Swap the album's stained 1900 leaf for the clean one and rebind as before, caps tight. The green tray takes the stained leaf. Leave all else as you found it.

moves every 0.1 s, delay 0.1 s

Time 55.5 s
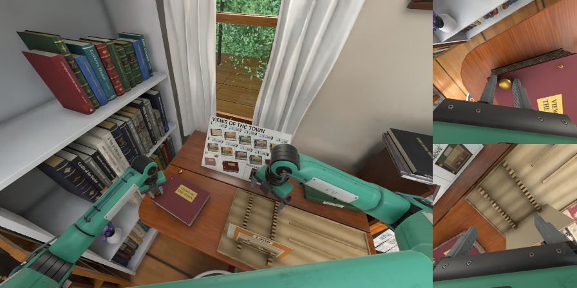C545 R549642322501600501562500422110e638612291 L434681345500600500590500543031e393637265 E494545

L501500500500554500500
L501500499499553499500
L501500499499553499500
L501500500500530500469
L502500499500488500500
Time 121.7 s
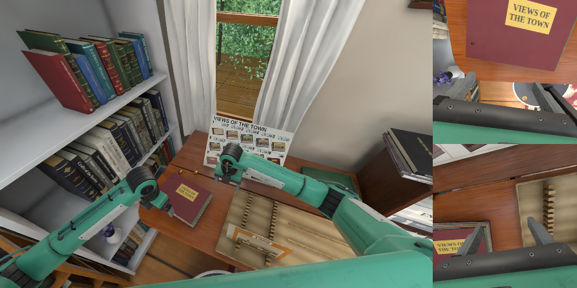C545 R517668348500600500593500463085e604626308 L447665323503600506587500451110e383631259 E494545

hold
R499501501
R493501506500501501500
R485501513500502501500e464504512
R477501520501503501500e453505514
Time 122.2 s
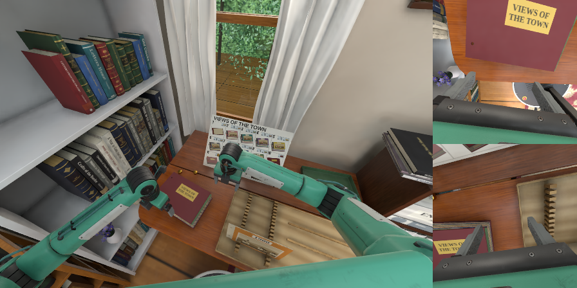C545 R515668349499600500593501463085e603626308 L447665323503600506587500451110e382631259 E494545

R468500524501504501500e444504515
R462499526500504502500e437502516
R458498524499504502500e432499514
R455499521499504501500e428496512
R454499515498504501500e427493509
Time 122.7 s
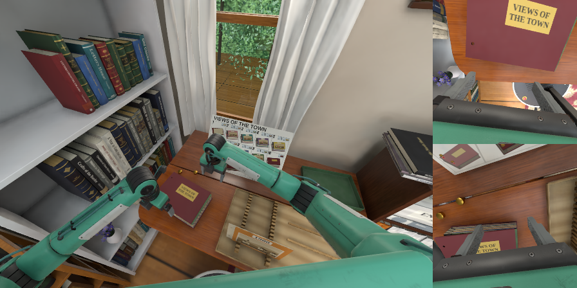C545 R498667362497600500590502456085e581628313 L447665323503600506587500451110e382631259 E494545

R456499509497503501500e431491506
R460499505497502501500e436489504
R467499501498501500500e444487502
R477499498499501500500e454488501
R486500497499500500500e464489500
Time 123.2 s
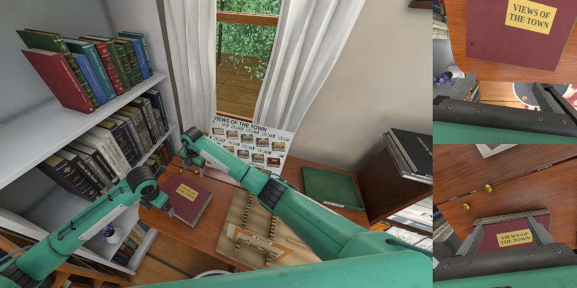C545 R476667367497600495588500452085e555626315 L447665323503600506587500451110e383631259 E494545

R495501498
hold
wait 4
R501500499
hold
R501499499
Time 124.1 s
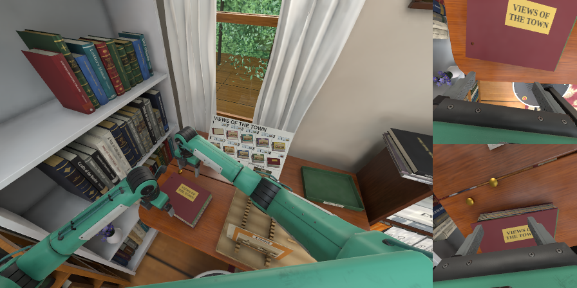C545 R472667367497600494588500452085e551625314 L447665323503600506587500451110e383631259 E494545

hold
R501500499
hold
R501504499500500501513 L501504500
R502514500501501502500e488493503 L501515501501500502500
R502525501502501502524e492493504 L500525503502500503500
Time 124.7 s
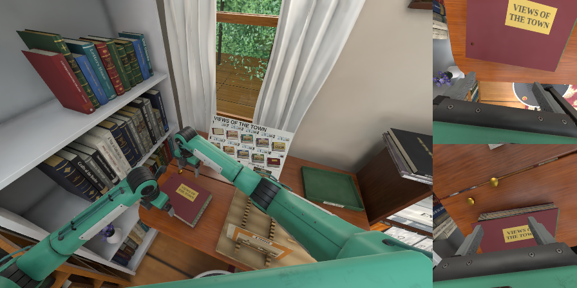C545 R471668367496600494588501452096e551625314 L447666323503600507587500451110e383631259 E494545

R502528502502501503500e492492505 L499530503502500504500
R501525501502501503500e490493504 L499527503
R501518500e486494503 L500519502501501502500
R500511498 L501512501
R501508498 L502509500
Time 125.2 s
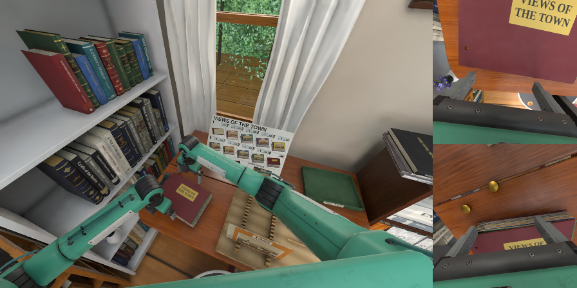C545 R471679368493600497587505451110e555625315 L446678325498600509587506451110e384634257 E494545

R501507498 L502508500
hold
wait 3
R501501499
L501501500
hold
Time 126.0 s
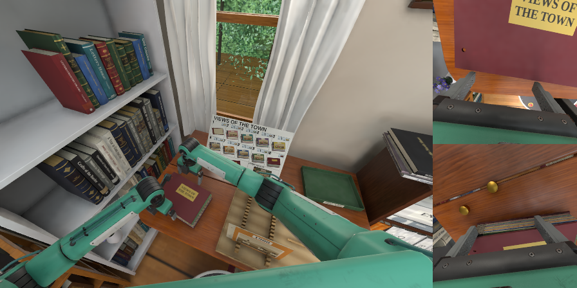C545 R471681368493600497587505451110e555626315 L446681325498600509587506451110e385634256 E494545

hold
R501500498 L501500500
R500500497 L502500501
R499500495 L503501503
R498500494 L505501504
R498500493 L505500505
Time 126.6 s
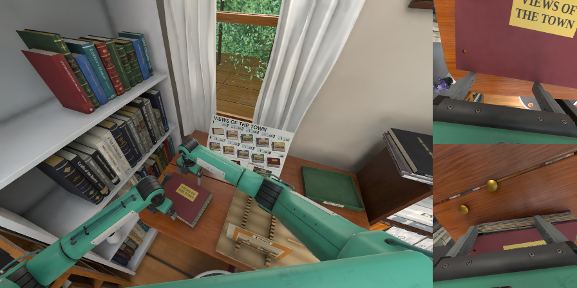C545 R471681367493600497587505450110e555626315 L446681326498600509587506451110e385634257 E494545

R497500492 L506500506
R496498492 L506497506501499499500
R496495492498500500500 L506494506501499498500
R495490492496500499500 L505488506500499496500
R495487491495500497500 L505485506499499494500
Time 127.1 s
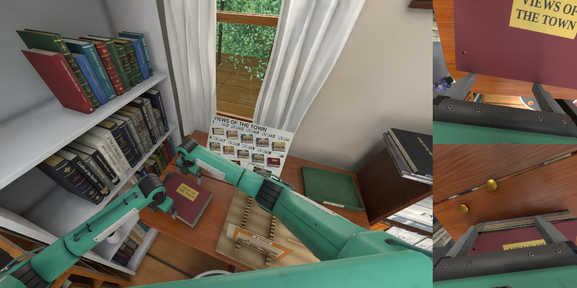C545 R471680367495600499587504451110e555626315 L447680327498600507587505450110e386634259 E494545

R495491491 L505488506
R496496491496500501500 L505494506502499497500
hold
hold
R513500492498506502500 L517497511503504498500
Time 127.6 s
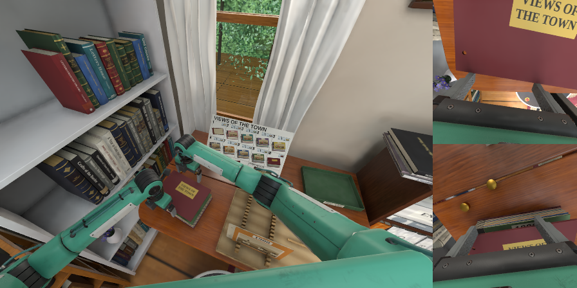C545 R471676367499600496587499450110e553623317 L446676326501600503587500450110e385633260 E494545

R532499493498511502500e511508495 L528496516503510498500
R543500494497514502500e519511492 L537496520503513498500
R545500494497515502500 L539497521502514498500
R544500494497516502500e527502500 L539498521502514497500
R543501494497516502500e527500500 L540498521502514497500
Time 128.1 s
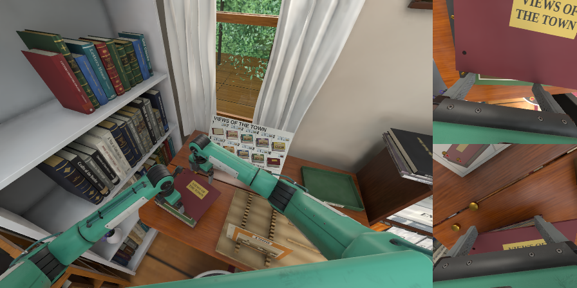C545 R489676367498600497576499435110e568629314 L457675332502600503576500435110e393634269 E494545

R543501493497516503500e525503495 L541498521502514497500
R543501492498516503500e522506490 L542497520502515497500
R544501489498517503500e522507487 L543498518503515497500
R543501487498517502500e521507485 L544499516502516497500
R543502484498518502500e522508483 L546499514502517497500
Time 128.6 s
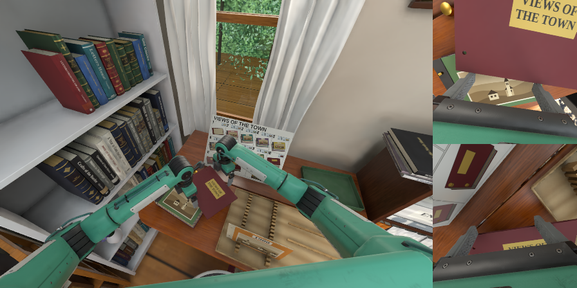C545 R515676366497600497555500417110e592631308 L475675341504600502555500416110e405634282 E494545

R544503482498519503500e523508480 L547500513502517497500
R540503480498518503500e521507479 L546500510501517497500
R537503479498518503500e518506480 L545500508501516497500
R531504480499516503500e515506482 L541501505501514497500
R527504481499515503500e512505483 L539501503501513497500
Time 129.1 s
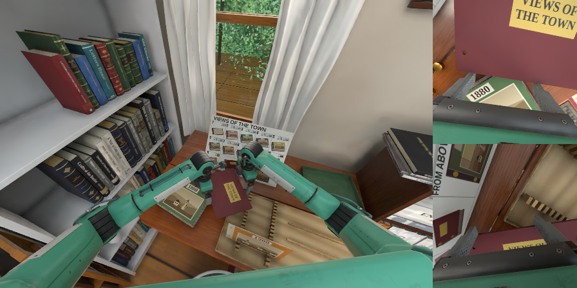C545 R539676358496600498527499404110e611633295 L493676346504600500527499404110e420631294 E494545

R525503481499514503500e510505483 L538501501501513497500
R525503480499515503500 L539501500501513497500
R525504478499515503500 L540502499501513497500
R524504478500515503500 L540501498501514496500
R524504477500516503500 L541502497500514496500
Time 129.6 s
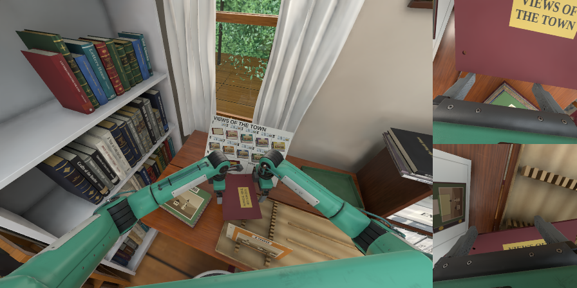C545 R554677349496600499505499400110e625632281 L507677348504600500505499400110e432629300 E494545

R524504476500516503500 L541502496500514497500
R524504476500517503500 L543503494500515497500
R524505475500517503500e509500475 L544503493500515497500
R524505475500517503500e509499474 L545503492499515497500
R522504477500516503500e509498477 L543503491499514497500
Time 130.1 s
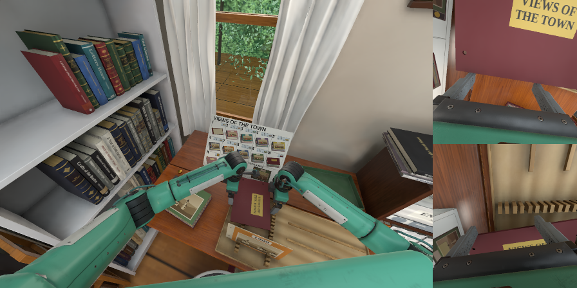C545 R570679336496600500476499403110e637629264 L525679347504600499476500403110e446626304 E494545

R512502486501511503500 L530502493499509497500
R502501496 L517500494
hold
L509500495
hold
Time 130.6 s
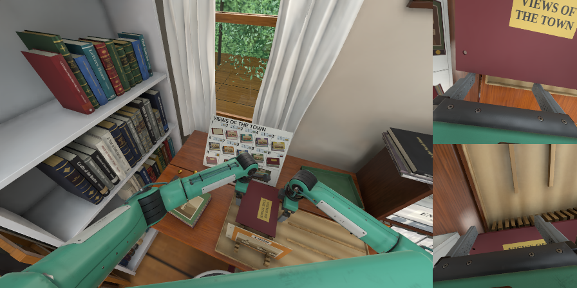C545 R577680329496600501463499407110e642625256 L534679346504600498463499407110e454624305 E494545

R495503497 L508502489
R490507485 L503507478
R487510481 L501510474
R490511489 L503511481
R494510498 L507509490
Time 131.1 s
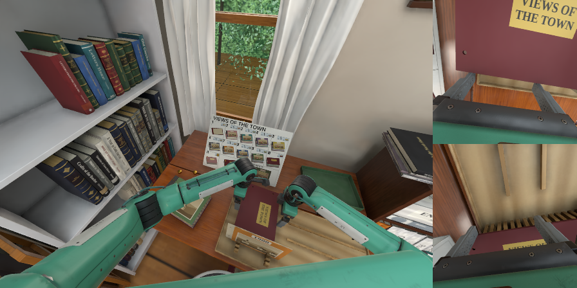C545 R576682324496600501463499407110e643625253 L532681342504600498463500407110e450627302 E494545

L509506494
R495504501
R495504501
hold
R497504500 L507502496
R500504499 L504502497
R504503498 L500501499
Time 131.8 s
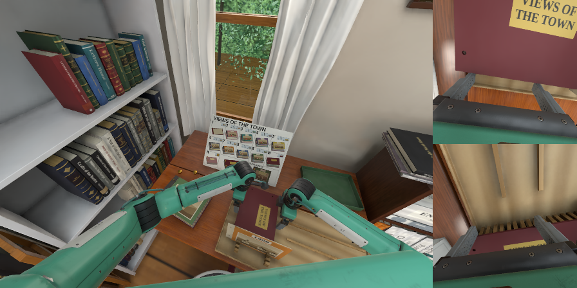C545 R575684323495600501463499407110e643626252 L532684340505600498462500407110e449628302 E494545

R507499497 L497498500
R508492496 L494491502
R507482496500501500500 L495482502
R500479501500497500500 L489479500500496500500
R484484511500490500500e480517527 L474484495500490500500
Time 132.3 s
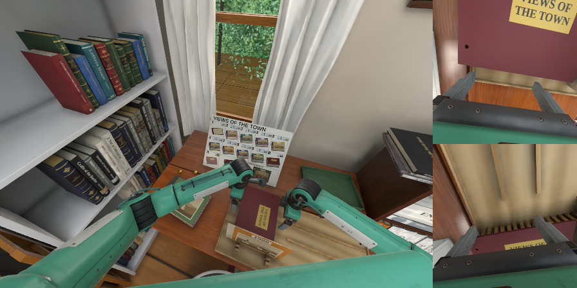C545 R577680321494600502462499408110e646622251 L529679340507600497463500407110e446627302 E494545

R470490519500484500500 L461490492500484500500
R463492522500482500500 L457493491500482500500
R463493521500482500500 L459493490500482501500
R463493520500482501500 L462493489500483501500
R463494520500482501500e457519545 L462494489499483501500
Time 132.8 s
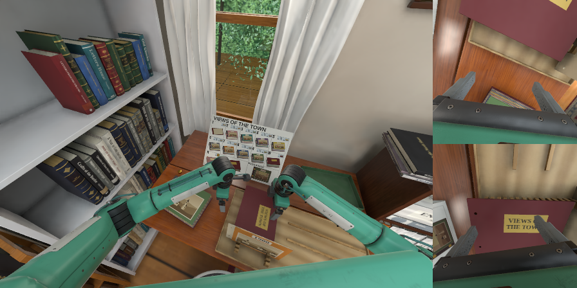C545 R563674330494600500487499401110e637629265 L511673337507600499489500401110e429631297 E494545

R461494521501482501500e454517545 L463495489499483500500
R459495521501482500500e454511546 L463495490500482500500
R458495521500483500500e459499552 L464495490500482501500
R458496520500483501500e459495552 L466497490500483501500
R458496520501482501500e453498546 L467497490500483501500
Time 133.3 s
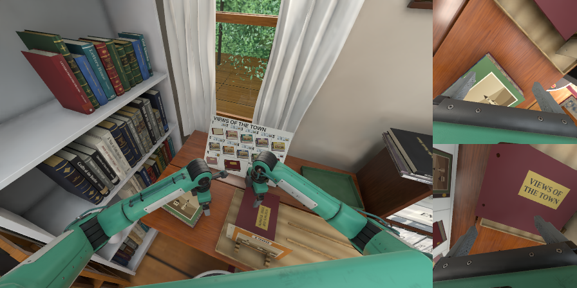C545 R541671342494600498520499402110e620633286 L490669331507600502521500402110e411633287 E494545

R457497519501482501500 L468497490500483500500
R455497519500482500500 L469497491499483500500
R454498519500483500500 L469499492499482500500
R453498519501482501500e440493534 L470499492500482501500
R452498517501482501500e439492530 L471499492500482501500
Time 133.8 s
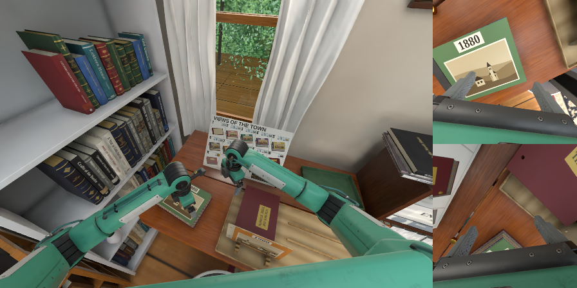C545 R517669353495600496551499414110e601630305 L472667327507600503551499414110e398634276 E494545

R452499516500483501500e438488529 L472499493500483501500
R451500516500483501500e436485527 L472501494500483500500
R450500515501482501500e434482523 L473501495500482500500
R450500514501482501500e432480520 L474501495500482500500
R449501514501482501500e429477517 L475501496500483501500
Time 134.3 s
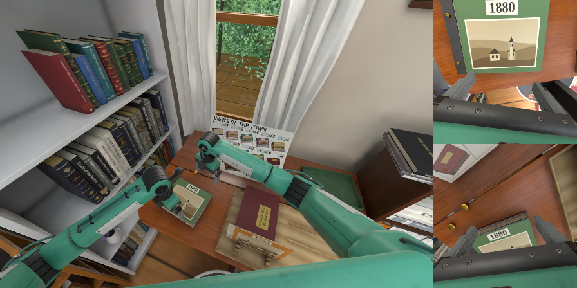C545 R491668363496600494576499435110e576624317 L457667323505600505576500436110e388633265 E494545

R459501510501486500500 L481502497500486501500
R480500504501493500500 L491502498
L499501499500498500500
R503501499
hold
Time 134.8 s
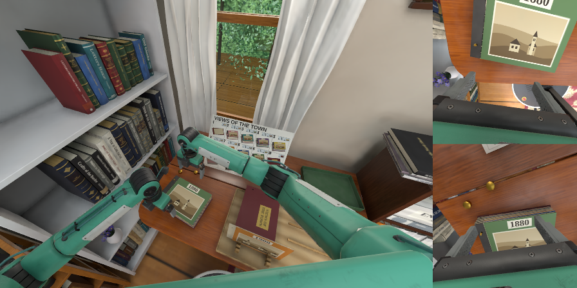C545 R475668367497600494588499452110e560618322 L449667323504600506588500452110e384632259 E494545

hold
hold
R500501499 L501502499
hold
hold
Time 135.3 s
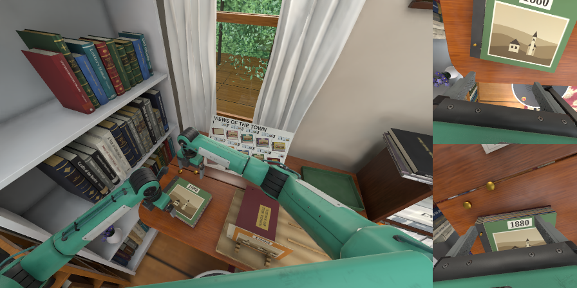C545 R474668367497600494587500451110e559618322 L448667323504600506588500452110e384632259 E494545

hold
R500513498 L500513501
R498526498500501500500 L499526503500501500500
R498532497500502500500 L498532503
R498529497500502500500 L498530502500501500500
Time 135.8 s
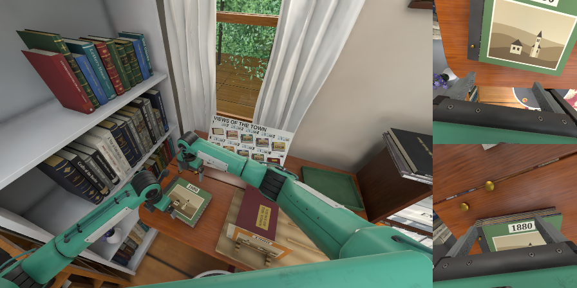C545 R473675367497600494587500451110e558619321 L448674324504600506587500451110e384633258 E494545

R499521497 L500522501
R500513497501500500500 L501514500
R501509498 L502509500
R501509498 L502509500
R501509498 L502509500
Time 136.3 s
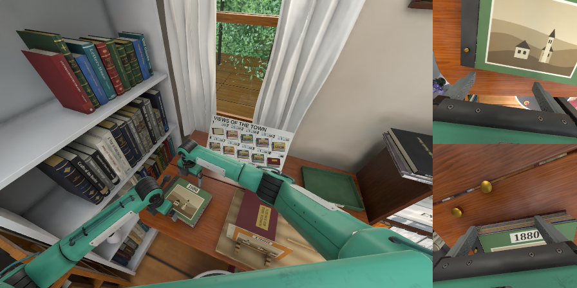C545 R472684366497600495586500450110e556621319 L447683324504600506587500451110e385635255 E494545

R501508498 L502509500
R501505499
hold
hold
hold
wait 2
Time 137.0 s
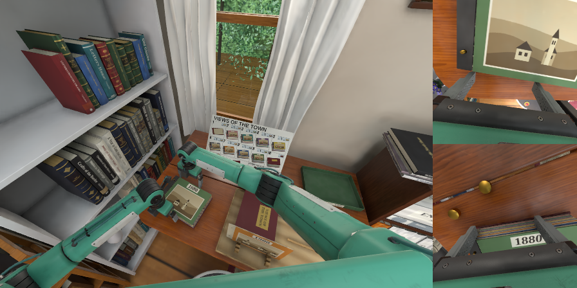C545 R472687366497600495586500450110e555622318 L447686325504600506587500451110e386635255 E494545

R502499499e479497498
L502500499
R502500498
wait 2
R501501498 L502501500
R500501497 L502502501
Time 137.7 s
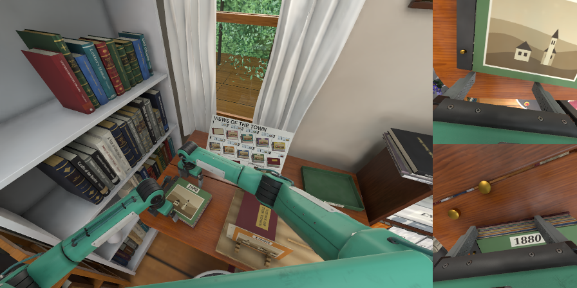C545 R473686366497600495586500450110e555623317 L447685325504600506587500451110e386635255 E494545

R499501496 L503502503
R499500494 L504501504
R498500493 L505500505
R497500492 L506500506501500500500
R496499492 L506498506
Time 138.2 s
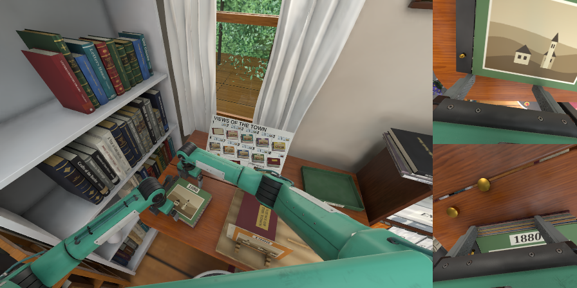C545 R472686365498600495587500450110e555623317 L448686326504600505587500450110e387636256 E494545

R496497492 L505495506
R496491492 L505490506
R496487491 L505485505
R496485491 L505483505
R496484492 L505483506
